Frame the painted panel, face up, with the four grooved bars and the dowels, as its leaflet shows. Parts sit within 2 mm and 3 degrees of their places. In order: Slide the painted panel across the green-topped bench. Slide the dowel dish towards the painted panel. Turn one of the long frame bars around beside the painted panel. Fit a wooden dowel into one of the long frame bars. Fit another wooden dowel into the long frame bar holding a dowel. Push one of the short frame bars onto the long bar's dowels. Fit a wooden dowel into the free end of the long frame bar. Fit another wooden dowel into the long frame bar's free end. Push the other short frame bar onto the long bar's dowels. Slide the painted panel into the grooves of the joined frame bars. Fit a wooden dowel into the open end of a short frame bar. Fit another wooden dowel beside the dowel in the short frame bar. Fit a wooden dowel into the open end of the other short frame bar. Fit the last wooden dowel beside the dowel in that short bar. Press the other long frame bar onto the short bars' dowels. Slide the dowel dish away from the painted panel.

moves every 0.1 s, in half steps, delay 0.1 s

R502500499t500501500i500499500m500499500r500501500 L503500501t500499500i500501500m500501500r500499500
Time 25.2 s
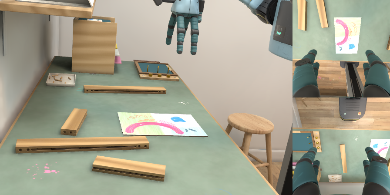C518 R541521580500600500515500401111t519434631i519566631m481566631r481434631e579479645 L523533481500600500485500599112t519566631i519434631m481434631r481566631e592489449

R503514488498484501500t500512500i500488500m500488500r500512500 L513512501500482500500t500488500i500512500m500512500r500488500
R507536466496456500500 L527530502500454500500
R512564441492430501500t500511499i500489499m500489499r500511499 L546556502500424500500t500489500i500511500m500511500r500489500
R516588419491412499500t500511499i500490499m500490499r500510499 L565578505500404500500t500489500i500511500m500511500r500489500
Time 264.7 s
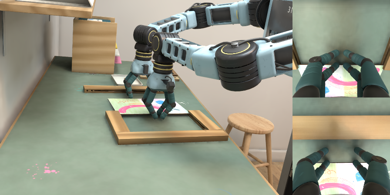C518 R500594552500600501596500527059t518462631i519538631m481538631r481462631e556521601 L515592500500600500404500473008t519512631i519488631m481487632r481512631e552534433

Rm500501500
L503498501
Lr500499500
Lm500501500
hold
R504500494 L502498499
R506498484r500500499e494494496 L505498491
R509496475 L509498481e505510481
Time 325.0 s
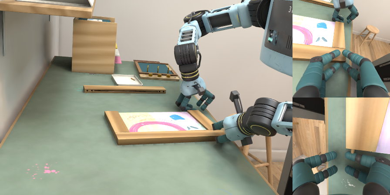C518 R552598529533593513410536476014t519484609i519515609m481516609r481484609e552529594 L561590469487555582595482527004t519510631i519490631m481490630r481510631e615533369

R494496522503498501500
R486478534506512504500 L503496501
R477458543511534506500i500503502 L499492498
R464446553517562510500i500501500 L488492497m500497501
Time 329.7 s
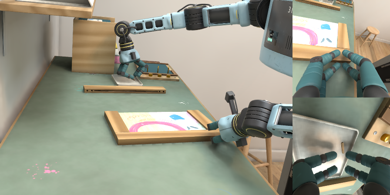C518 R494595603531595495585475547015t519484609i519516610m481516609r481484609e550522595 L558590468487554583595482527004t519510631i519490631m481491631r481510631e614534369

hold
hold
hold
Rt500499501 Lm500498500
hold
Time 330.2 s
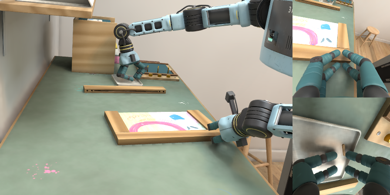C518 R494597603531595495585475546015t519485608i519516610m481516609r481484609e549523593 L558590468487553583595482527004t519510631i519490631m481490631r481510631e614534369

hold
Rt500504501i500495500m500495501r500505500
hold
Rt500504501i500495500m500495500r500505500
Rt500505501i500495500m500495500r500505500
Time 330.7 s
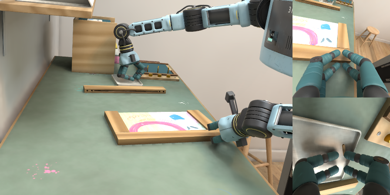C518 R494597603531595495585475546007t519488609i519512610m481512610r481488609e549523593 L558590468487554583595482527004t519510631i519490631m481490631r481510631e614534369

Rt500505500i500495500m500495500r500505500
Rt500505500i500495500m500495500r500505500
Rt500501499i500499499m500499499r500501499
Rt500503498i500496497m500496497r500504497
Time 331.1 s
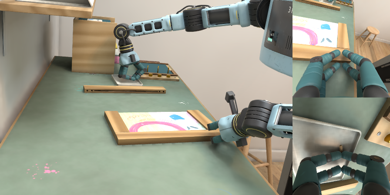C518 R494597603531595495585475546000t519494609i519507610m481507610r481493609e549524593 L558590468487554583595482527004t519510631i519490631m481490631r481510631e614534369

Ri500496497
Ri500495497m500495497r500504497
Rt500503498r500504497 Lm500499501
Ri500494496m500495497r500505497
